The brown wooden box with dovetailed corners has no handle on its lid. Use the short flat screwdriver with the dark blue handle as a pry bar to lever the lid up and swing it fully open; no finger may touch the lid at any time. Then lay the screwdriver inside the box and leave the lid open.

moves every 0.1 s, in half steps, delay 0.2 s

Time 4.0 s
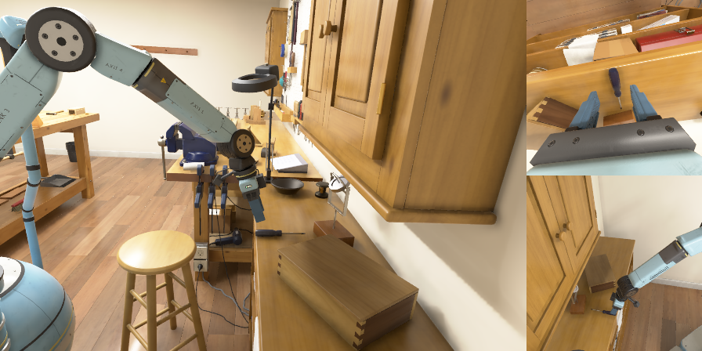C517 R500600460534594502494500600054e397484414

R523548503
R517538501500500500496
R513528501
R508522501
R504512502
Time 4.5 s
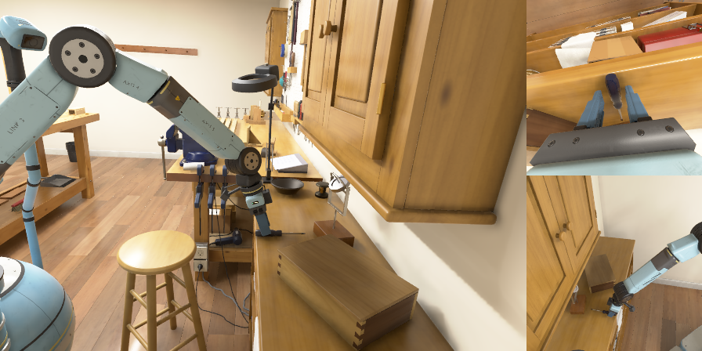C517 R505611461534594502494500600040e404491416

hold
hold
R497496501500500500460
hold
hold
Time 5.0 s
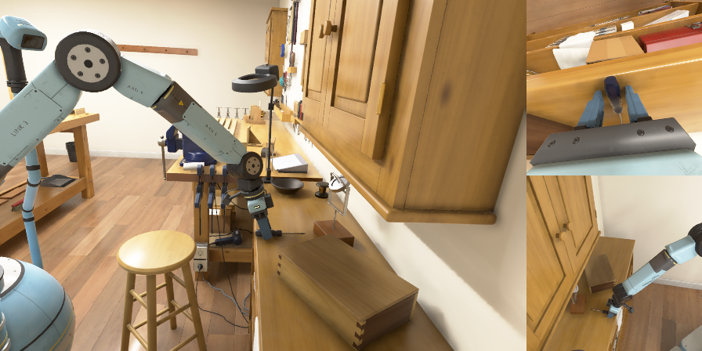C517 R506614461534594502494500600040e406493417

R500498500
hold
hold
hold
hold
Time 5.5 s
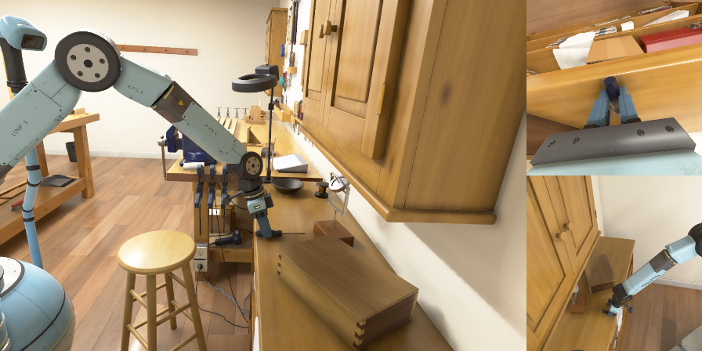C517 R506614461534594502494500600021e406493417

R493478501
R485456500
R477432499
R473422497
R471420488
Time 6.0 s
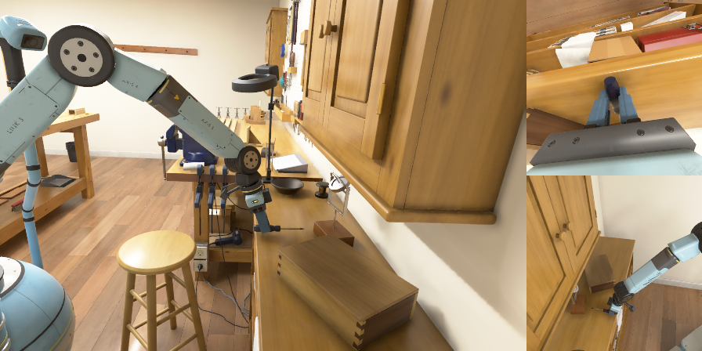C517 R504608461534594502494500600021e404491416

R472432473500498500500
R476452444500492500500
R478470413500486500500
R480486387500484500500
R480494377500482500500
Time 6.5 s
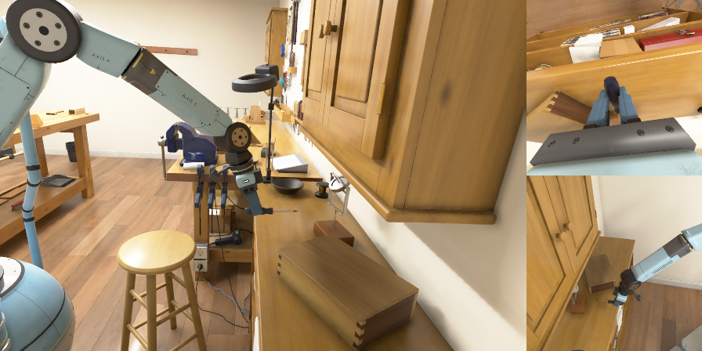C517 R497592452534594503490500599021e392480409

R481496370500482500500
R481496370500482500500
R481496370499482502500
R481498370499480502500
R481496370500480500500
